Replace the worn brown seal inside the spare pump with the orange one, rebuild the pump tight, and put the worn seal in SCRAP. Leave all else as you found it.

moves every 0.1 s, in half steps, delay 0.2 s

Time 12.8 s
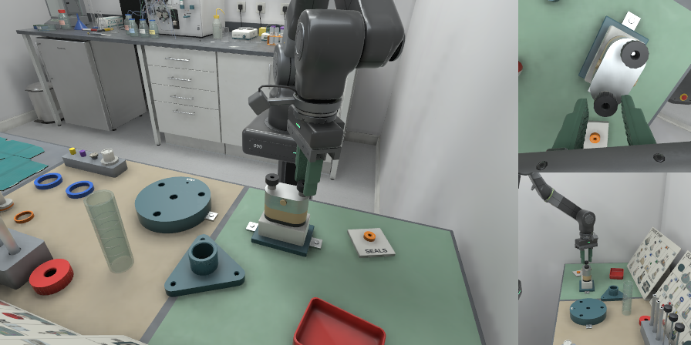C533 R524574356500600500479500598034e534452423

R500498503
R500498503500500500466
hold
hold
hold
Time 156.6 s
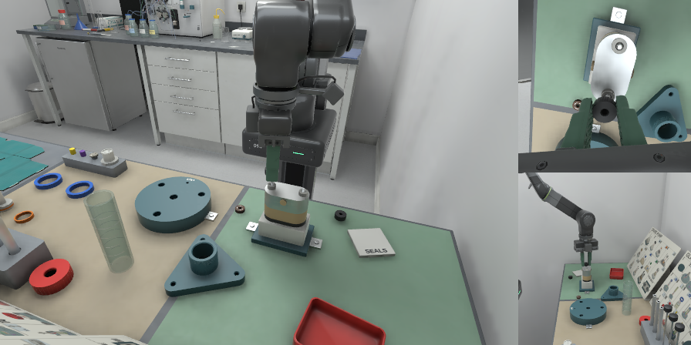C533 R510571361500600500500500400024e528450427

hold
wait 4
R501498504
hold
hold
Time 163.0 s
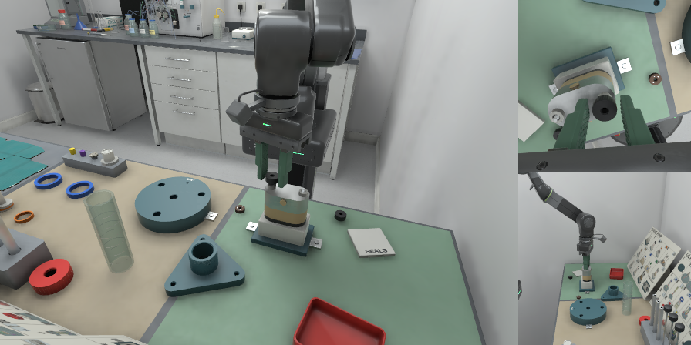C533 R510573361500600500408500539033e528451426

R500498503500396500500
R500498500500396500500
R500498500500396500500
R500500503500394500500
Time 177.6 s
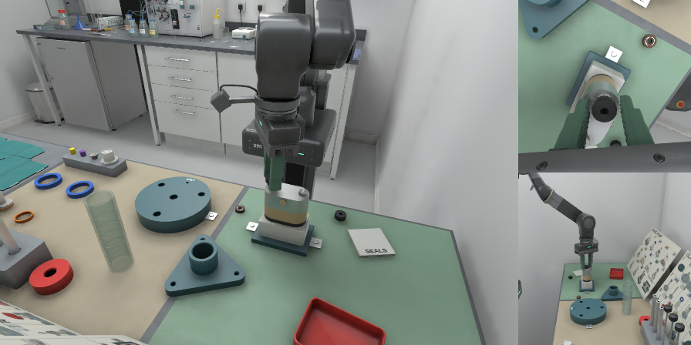C533 R510574361499600500460500592032e528451425

R500500503500388500500
R500498503502388499500
R500498503502388499500
R501500502500388500500
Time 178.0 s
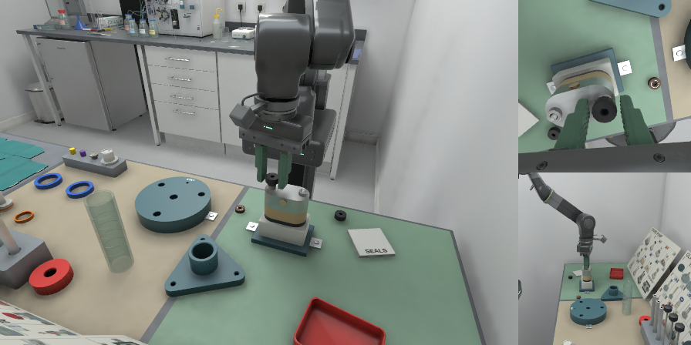C533 R510574361500600500405500531032e528451425

R501500502500388500500
R500498503500388500500
R500498503500388500500
R500498503500388500500
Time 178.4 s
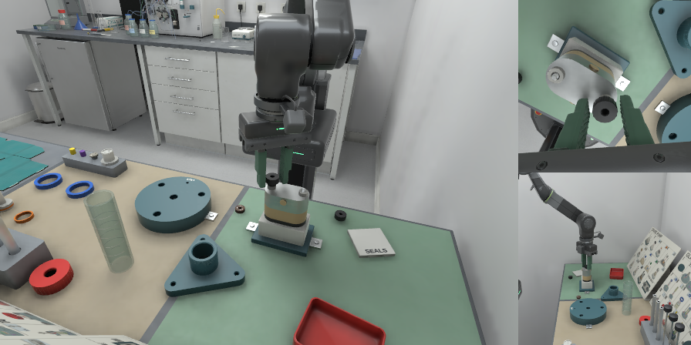C533 R510574361500600500413500450032e528451425

R501498502500388500500
R500498500500388500500
R500498503500388500500
R500500503500388500500
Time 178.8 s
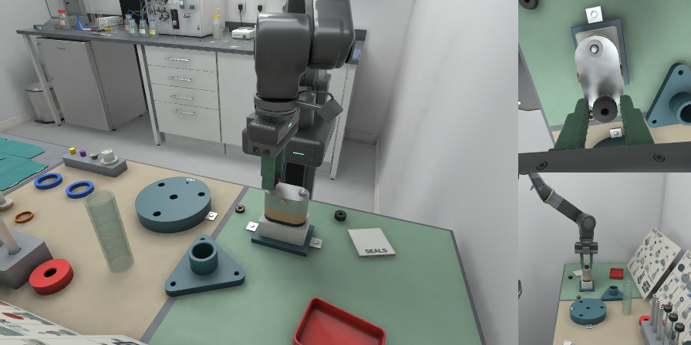C533 R510574361500600500479500402032e528451425

R500498503499388498500
R500498503502388499500
R500498503500388500500
R501500502500388500500
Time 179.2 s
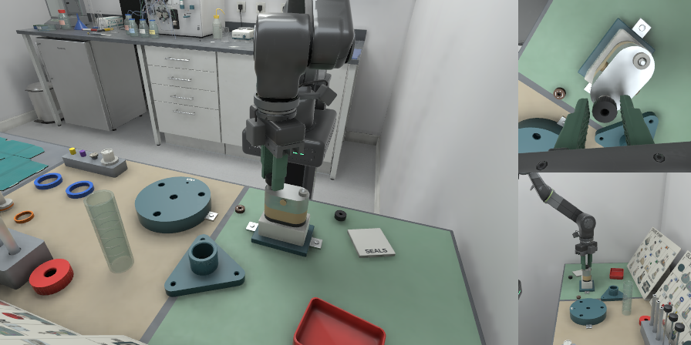C533 R510574361500600500558500419032e528451425

R500498503500394500500
R498498501500434500500
R498498501499476498500
hold
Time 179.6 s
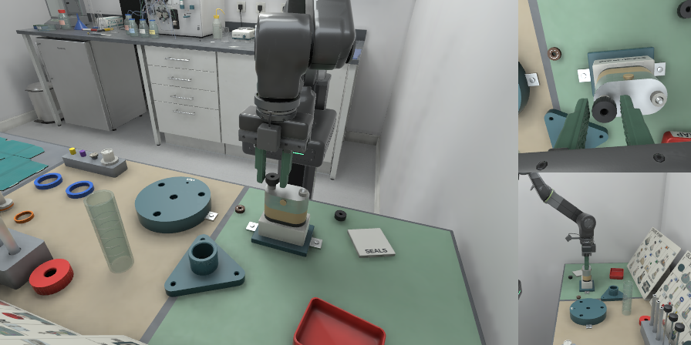C533 R510574361500600500597500475032e528451425

R500500503500500500468
hold
hold
R501498502
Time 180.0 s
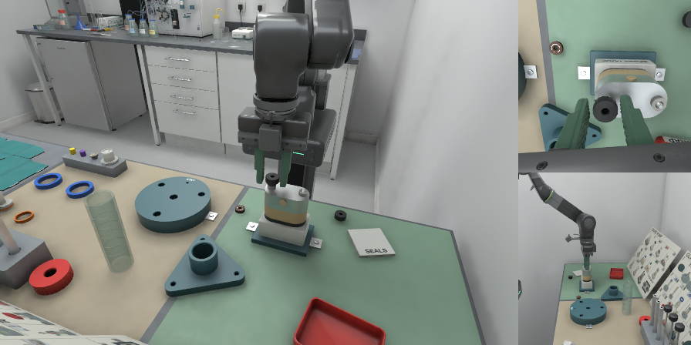C533 R510574361500600500597500477032e528451425

hold
hold
R500498503500508500500
R500498503500548500500
R500498503500588500500
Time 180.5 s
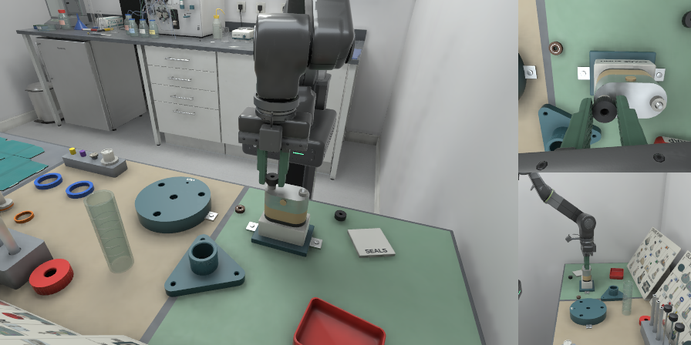C533 R510574361500600500597500475024e528451425

R500498503500608500500
R500498503500612500500
R500498503500612500500
R500498503500612500500
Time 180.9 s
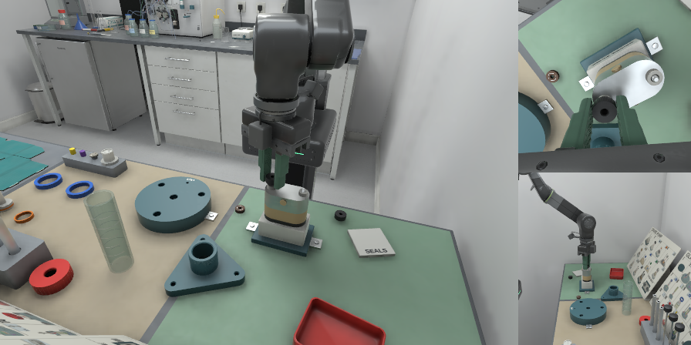C533 R510574361501600500555500417024e528451425

R500498503500612500500
R500498503500612500500
R500498503501612502500
R500498503501612502500
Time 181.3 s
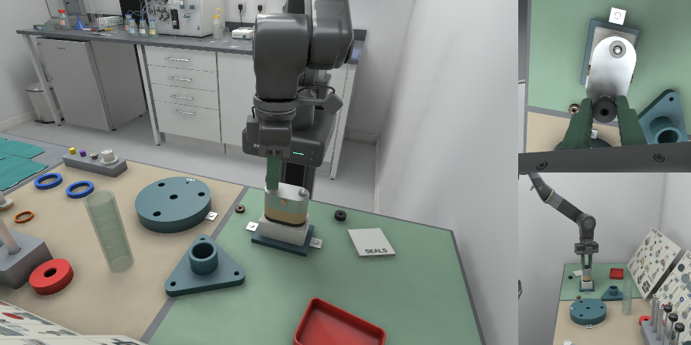C533 R510574361501600500475500403024e528451425

R500498503500612500500
R500498503500612500500
R500498503500612500500
R500498503500614500500
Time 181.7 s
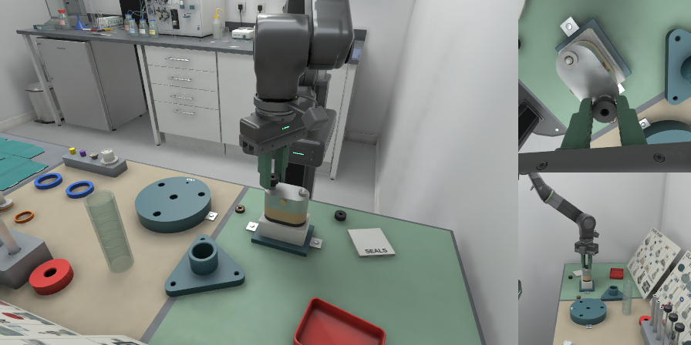C533 R510574361500600500411500454024e528451425

R500498503500614500500
R500498503501612502500
R500498503501612502500
R500498503498612501500
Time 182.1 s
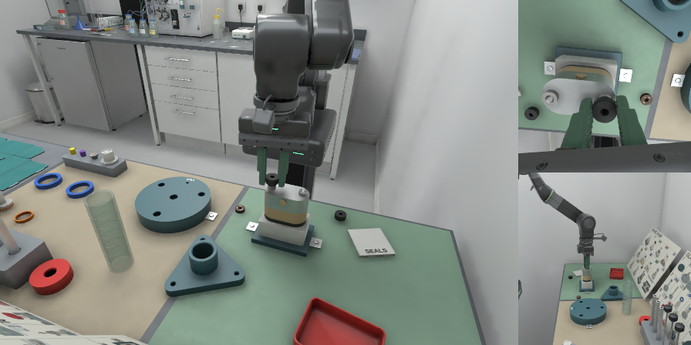C533 R510574361500600500406500535024e528451425

R500498503500612503500
R500498503501612502500
R500498503500612500500
R500498503500612500500
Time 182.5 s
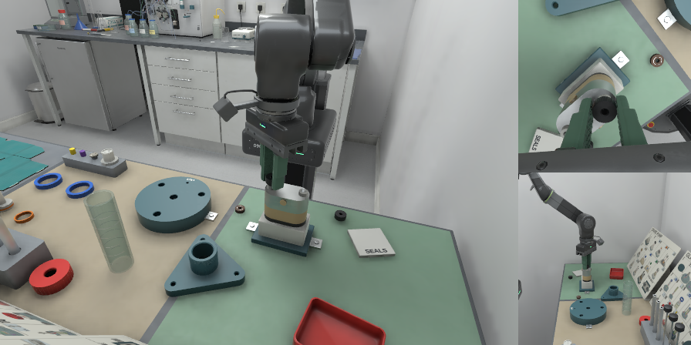C533 R510574361500600500463500593024e528451425

R500498503500612500500
R500498503500612500500
R500498503500612500500
R500498503500612500500
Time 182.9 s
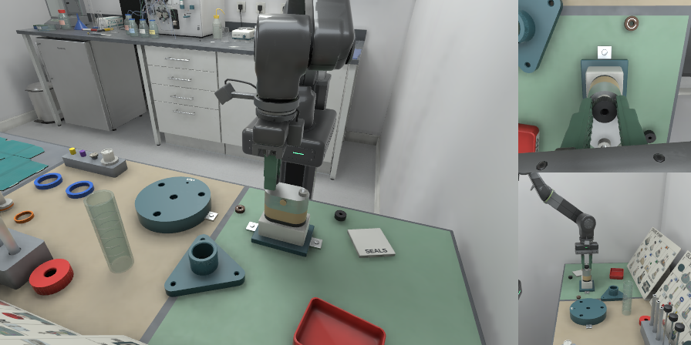C533 R510574361500600500544500590024e528451425

R500498503500614500500
R500498503500606500510
R500498503500566500508
hold
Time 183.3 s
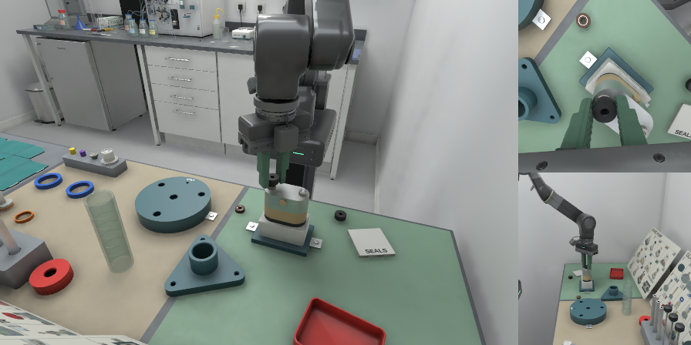C533 R510574361500600500596500529024e528451425

R500498503500504500500
hold
hold
hold
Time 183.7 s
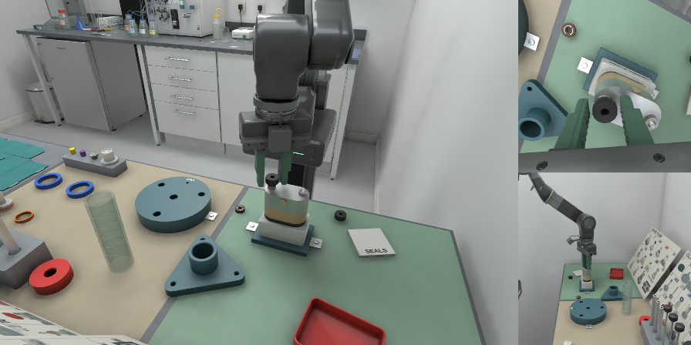C533 R510574361500600500598500518032e528451425

hold
R501498502500452500500
R501498502500406500500
R500500503500390500500
R498500501500388500500
R498498501500388500500
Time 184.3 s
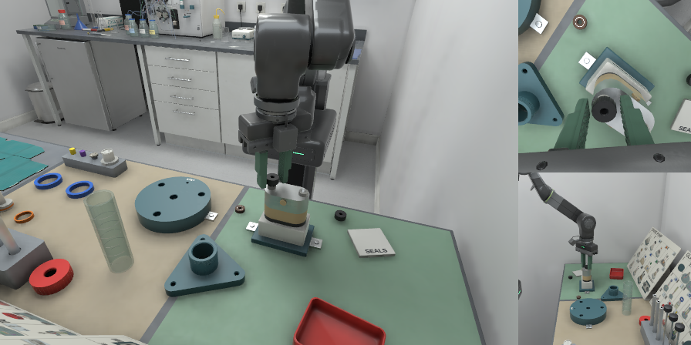C533 R510574361500600500581500558032e528451425

R500498503500388500500
R500498503500388500500
R501498502500388500500
R501498502500388500500
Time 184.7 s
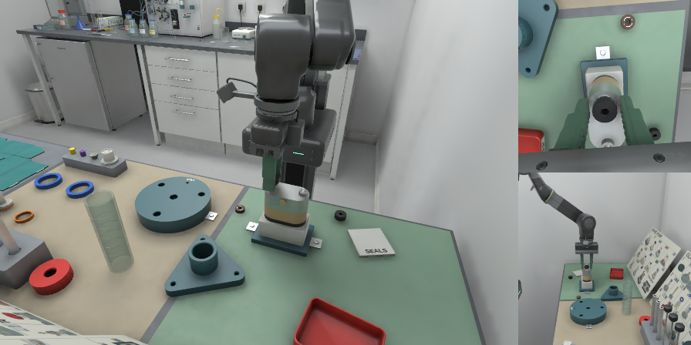C533 R510574361499600500511500599032e528451425

R500500503502388499500
R498500501502388499500
R498498501500388500500
R500498503500388500500
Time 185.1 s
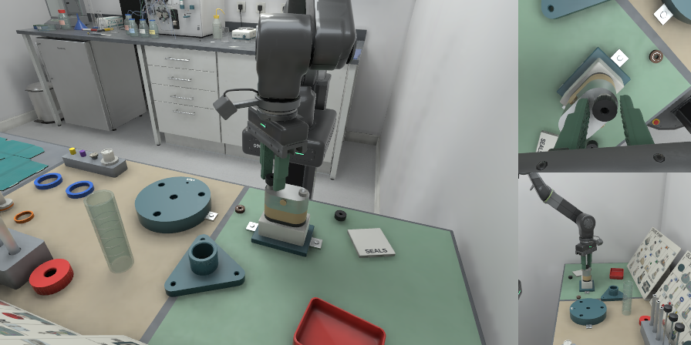C533 R510574361500600500434500575032e528451425

R500498503500388500500
R501500502500388500500
R501498502500388500500
R500498503502388499500
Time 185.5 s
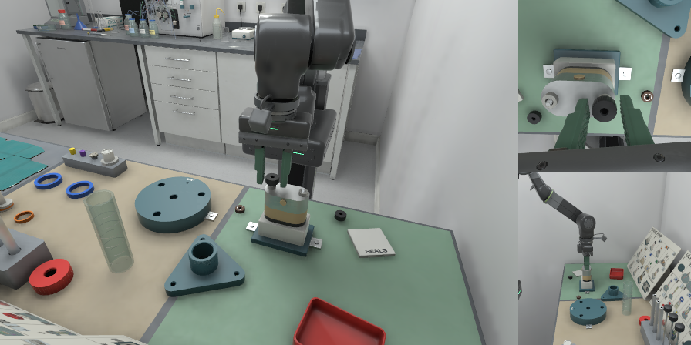C533 R510574361500600500400500501032e528451425

R500498503502388499500
R500500503500388500500
R501500502499388498500
R501498502499388498500
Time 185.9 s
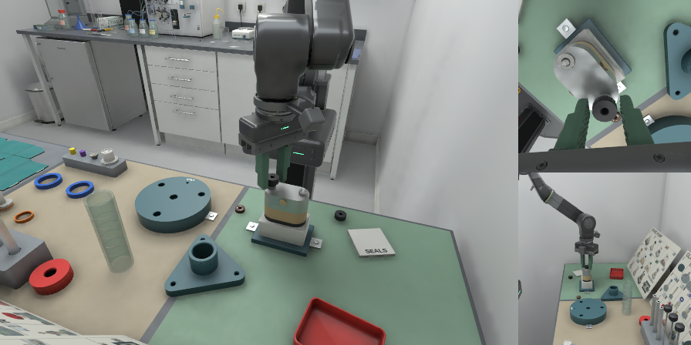C533 R510574361500600500433500426032e528451425

R498498501500388500500
R500498503500386500500
R500498503500386500500
R500498503500388500500
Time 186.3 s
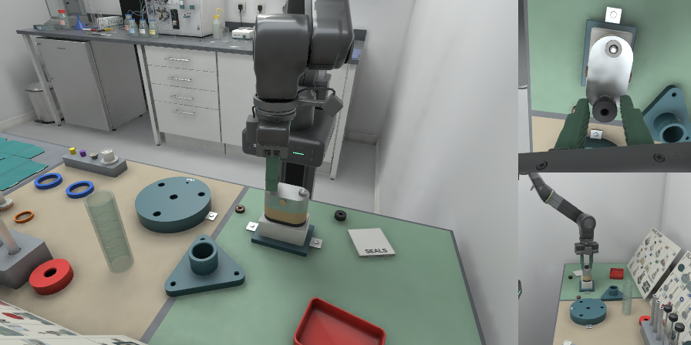C533 R510574361500600500510500400032e528451425

R500500503500388500500
R501500502500388500500
R500498503499396498500
R498498501499434498500
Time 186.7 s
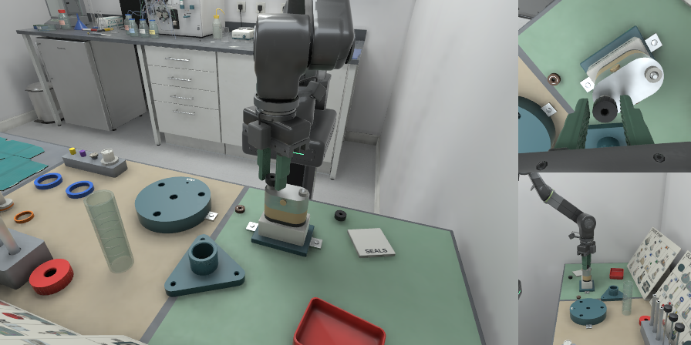C533 R510574361500600501581500441032e528451425

R498498501500476500500
hold
R501498502500500500468
hold
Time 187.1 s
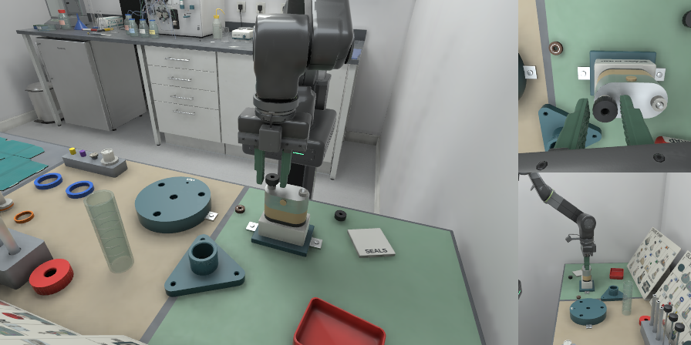C533 R510574361500600501597500477032e528451425

hold
hold
R500500503500508500500
R500500503500548500500
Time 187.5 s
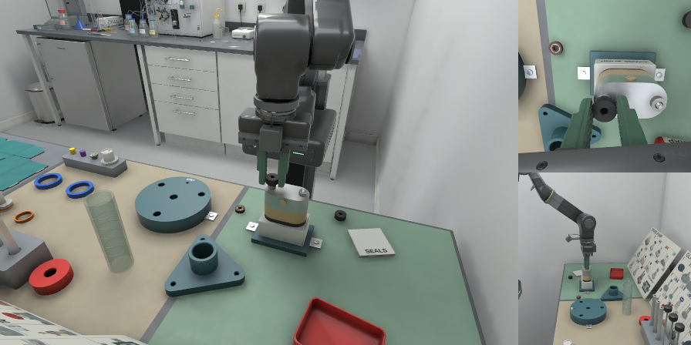C533 R510574361500600501597500477024e528451425

R500500503500590500500
R500500503500608500500
R500500503498610501500
R500500503498612501500
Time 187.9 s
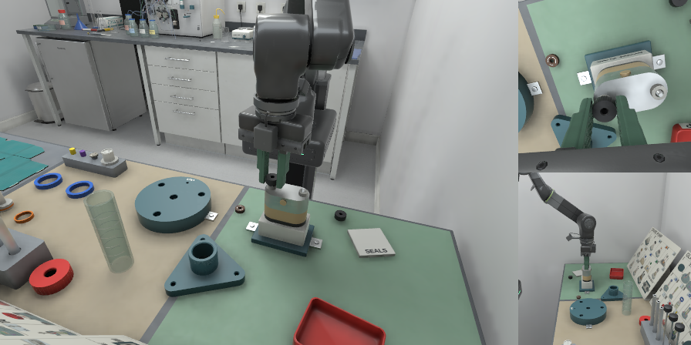C533 R510574361501600500578500437024e528451425

R500500503500612500500
R500500503500612500500
R500500503500612500500
R500500503500614500500
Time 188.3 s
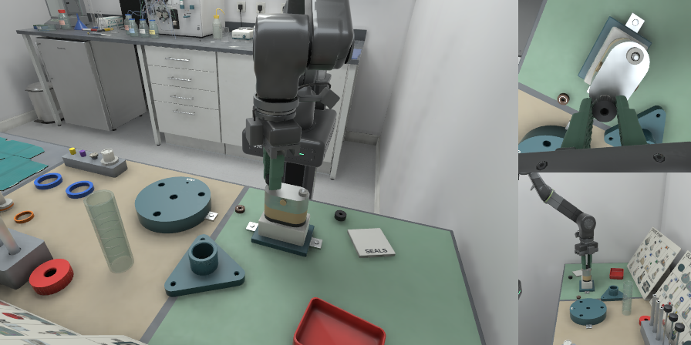C533 R510574361500600500506500400024e528451425

R500500503500614500500
R500500503500612500500
R500500503500612500500
R500500503500612500500
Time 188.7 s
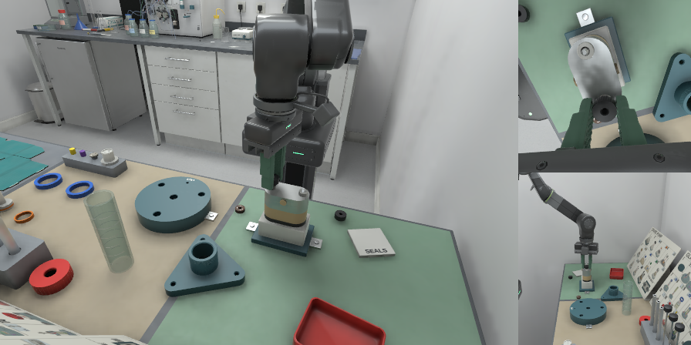C533 R510574361501600500430500429024e528451425

R500500503501612502500
R500498503501612502500
R500498503500612503500
R500498503498614501500
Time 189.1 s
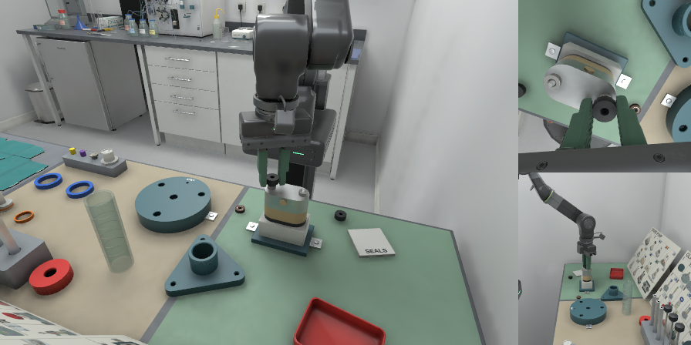C533 R510574361500600500400500504024e528451425

R500500503500614500500
R500500503500614500500
R498500501500616500500
R498498501500616500500
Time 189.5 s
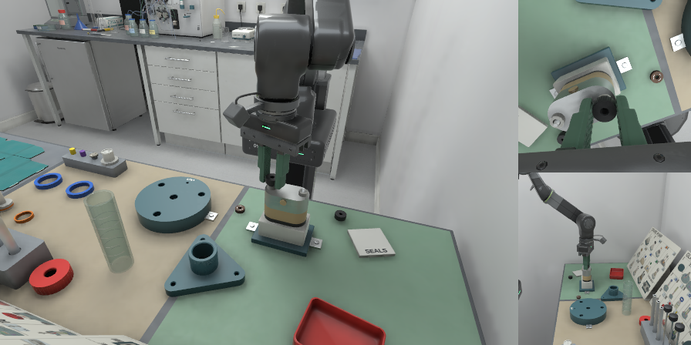C533 R510574361500600500435500576024e528451425

R500498503500614500500
R500498503498614501500
R500498503498616501500
R500500503500616500500
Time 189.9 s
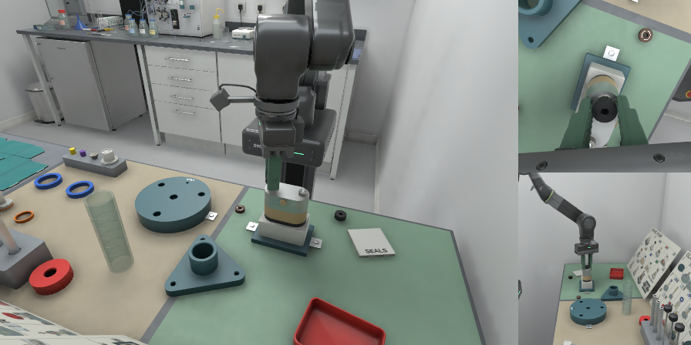C533 R510574361500600500514500599024e528451425

R500500503500608500510
R500500503500568500508
hold
R501498502500506500500
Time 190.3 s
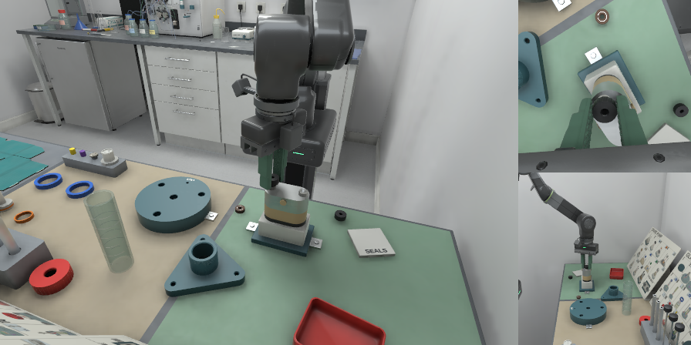C533 R510574361500600500579500561025e528451425

hold
hold
hold
hold
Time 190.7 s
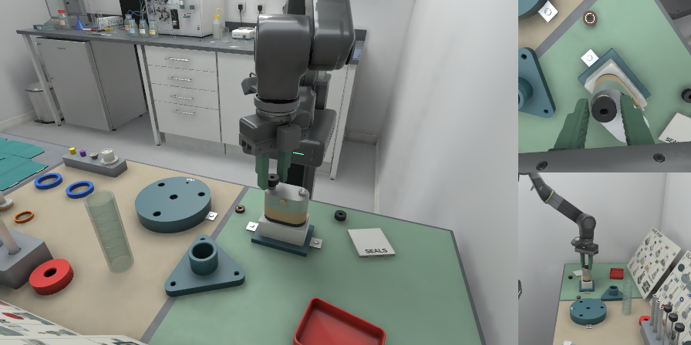C533 R510574361500600500582500557033e528451425

R500478503500484500500
R504458505500468500500
R525458511500460500500
R548474514500460500500
R566494520500462500500
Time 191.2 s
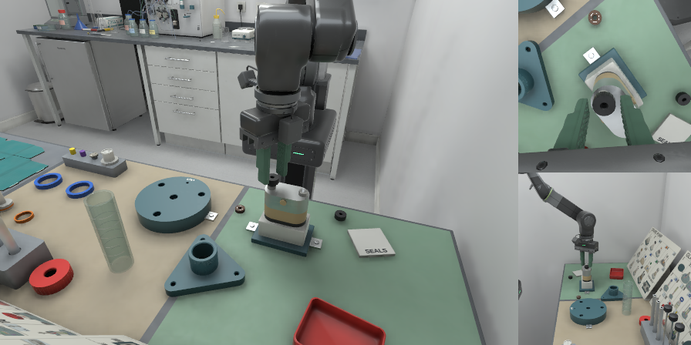C533 R511569362500600500573500569033e529449430

R575508524500462500500
R577518524500460500500
R576524522500460500500
R572530521500462497500
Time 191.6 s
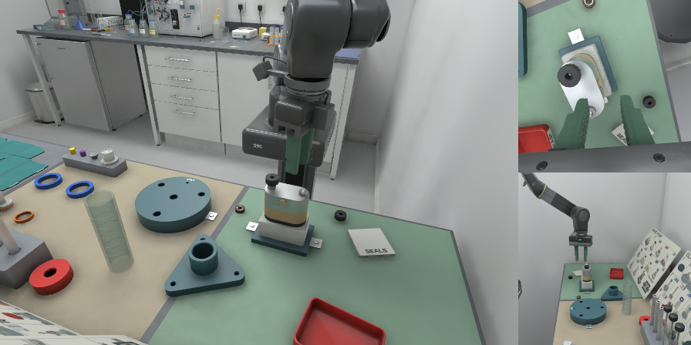C533 R525568366499600500549500587033e535447433

R566540520500462497500
R557550518500462500500
R548560517500462500500
R536568512500462500500
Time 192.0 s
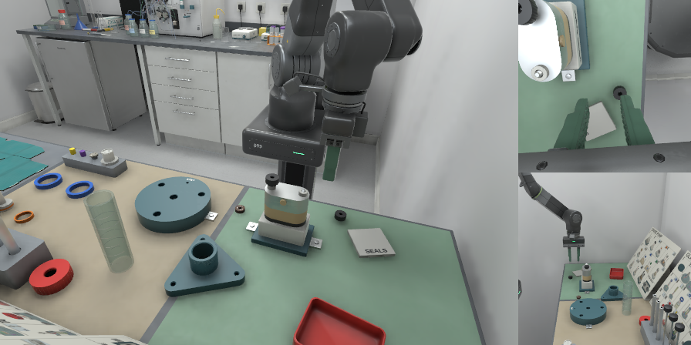C533 R541576370499600500522500598033e542449431

R523572509500462497500
R512564505500460497500
R504548505500464500500
R501524502500478500500
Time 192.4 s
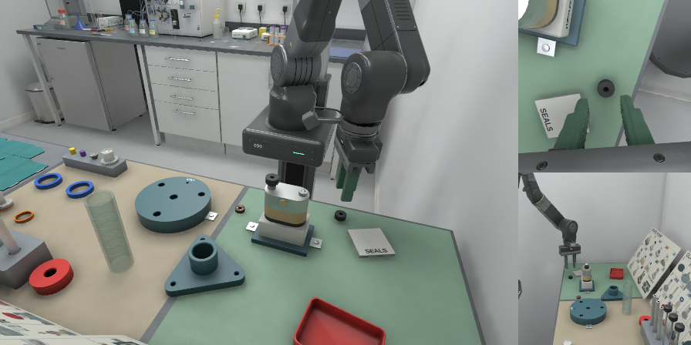C533 R548591372500600500493500600033e548456421

hold
R498498501
hold
R500504503
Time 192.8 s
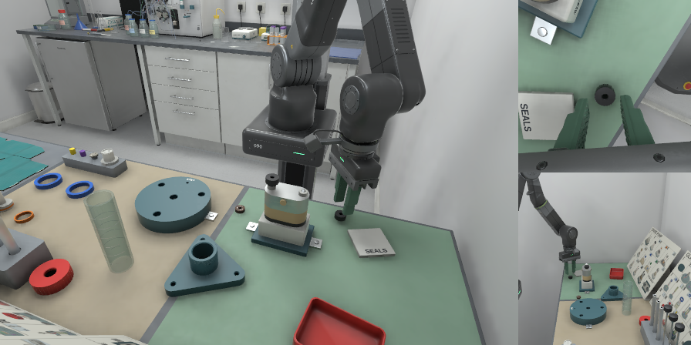C533 R548596372500600500479499598033e549457418

R500526503
R500546503
R498540501
R498522501
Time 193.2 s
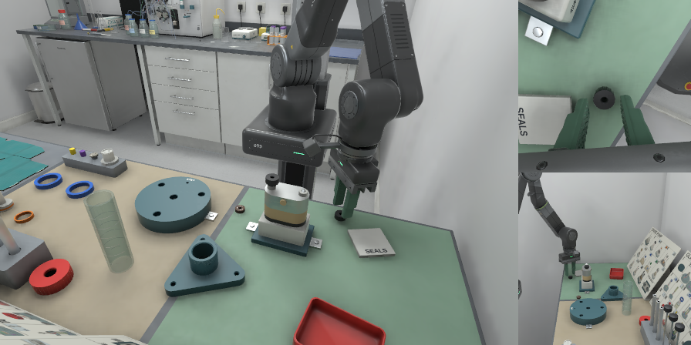C533 R548601372500600500480499598033e551460414

hold
hold
R500498503499500498468
hold
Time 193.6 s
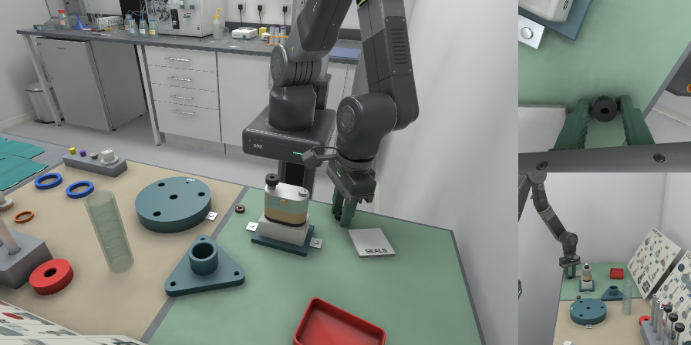C533 R548604372500600500480499598033e552462412

R498498501
hold
hold
hold
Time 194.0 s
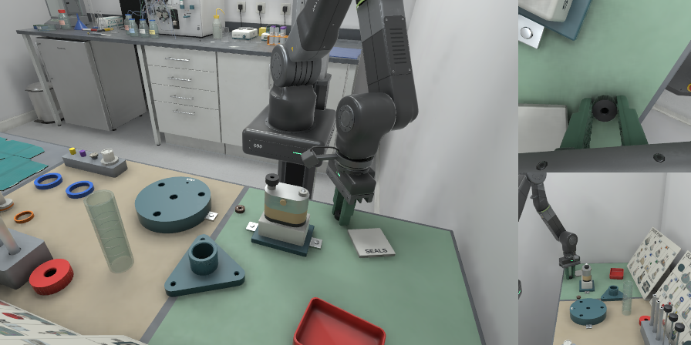C533 R548604372500600500480500598024e551462412

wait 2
R498476501500484500500
R497452503500468500500
R494426502500460500500
R489412496500460500500
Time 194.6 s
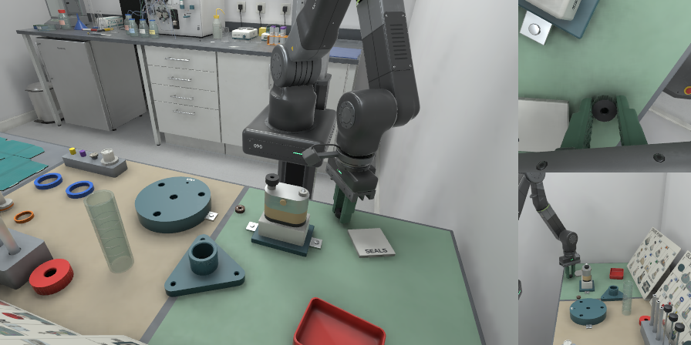C533 R548599372500600500468500595024e550459415

R478406490500462500500
R466412481501462502500
R453422472501462502500
R441434464500462500500
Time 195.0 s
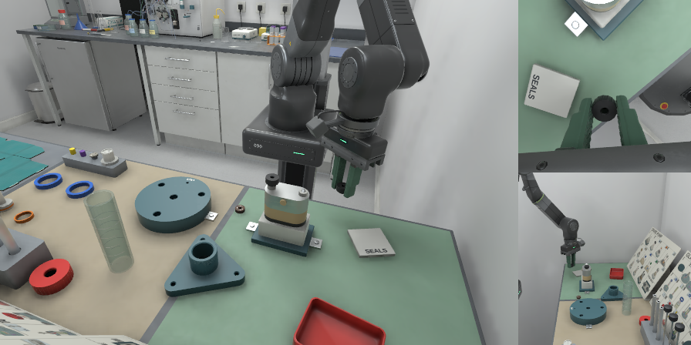C533 R544580369500600500442500581024e543451428

R431446458500462500500
R428458458500460500500
R438476463500460500500
R453494472498462501500
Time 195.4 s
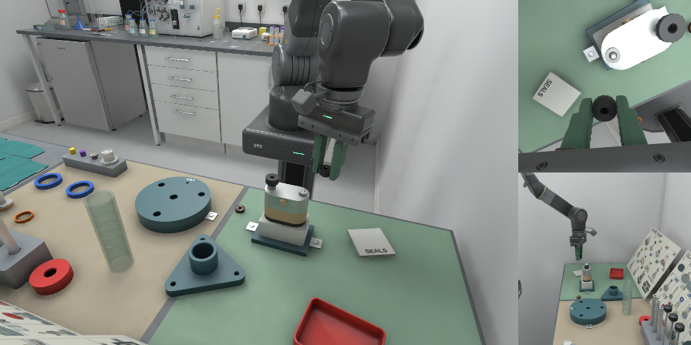C533 R530568361500600500421500561024e536449430

R474514485498462501500
R490526498500456500500
R500520503500430500500
R500508503500404500500
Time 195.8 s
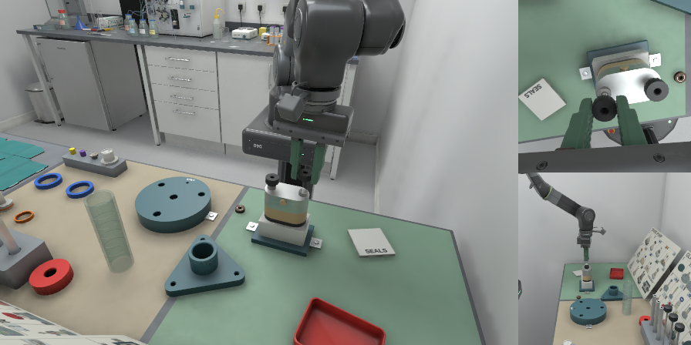C533 R523570356500600500406500535024e534451426

R500500503500392500500
R500498503500388500500
R500498503500388500500
R500498503500388500500
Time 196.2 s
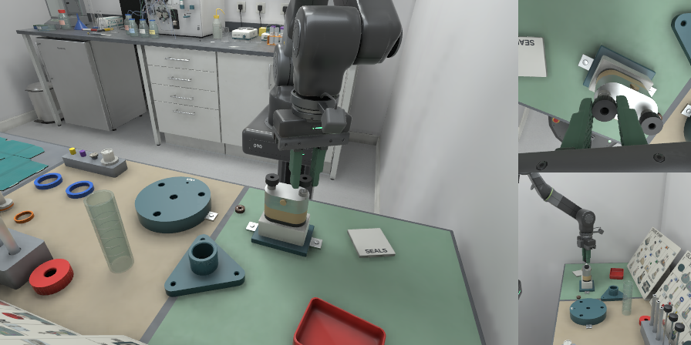C533 R523571356500600500408500460024e534451425

R500498503500388500500
R501498502500396500500
R501498502499434498500
hold
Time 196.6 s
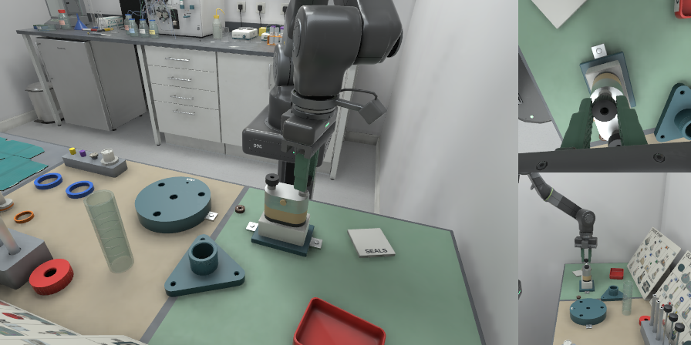C533 R524571357500600500466500406024e534451425

R498498504500496500500
hold
R498500501
R498504501
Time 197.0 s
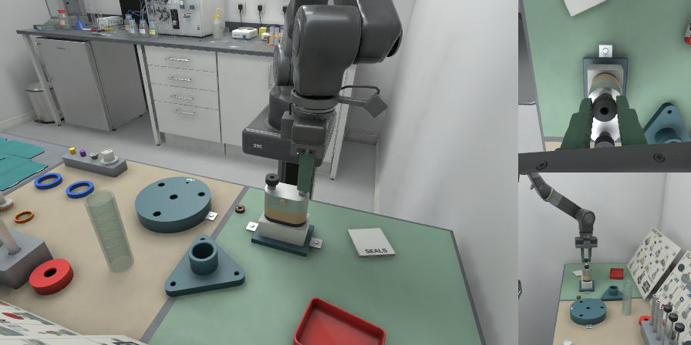C533 R523571357500600500477500403024e534451425

R498510501
R498512501
R498508501500508500500
R500504503500546500500
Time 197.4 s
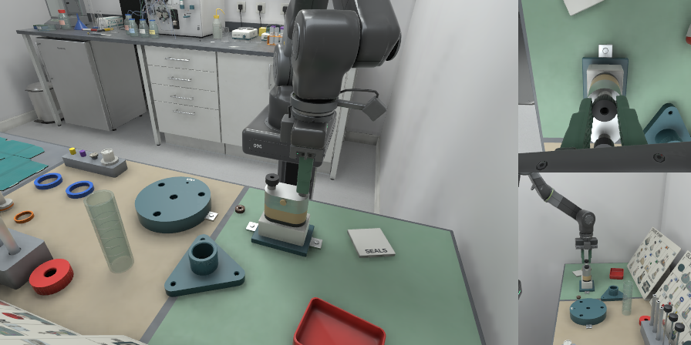C533 R523573356500600500477500403024e534452424

R500502503500588500500
R498502501500608500500
R498502501500612500500
R498502501498614501500
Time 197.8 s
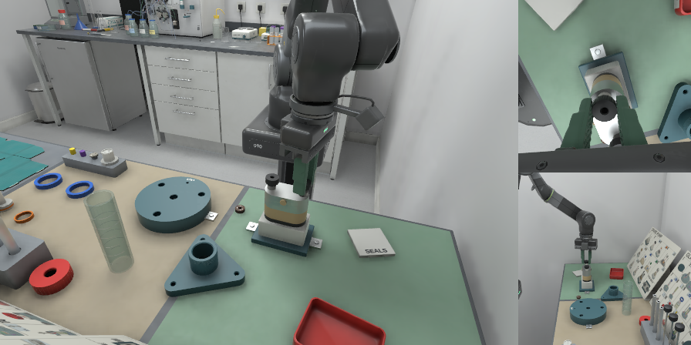C533 R523573357500600500431500428024e534452424

R498502501498614501500
R498502501500614500500
R498502501500614500500
R498502501498614501500
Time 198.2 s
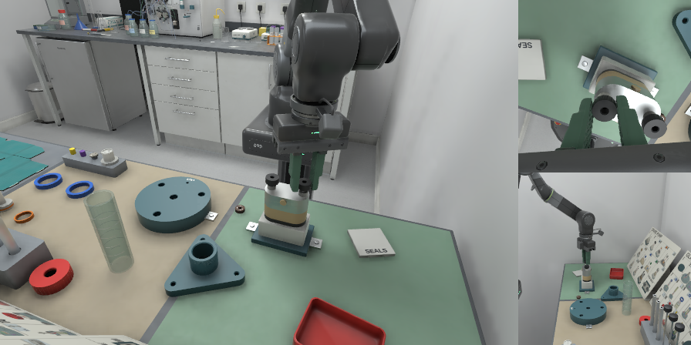C533 R523573357500600500400500503024e534452424

R497502500500614503500
R497502500501614502500
R497502500500614500500
R496500501500614500500
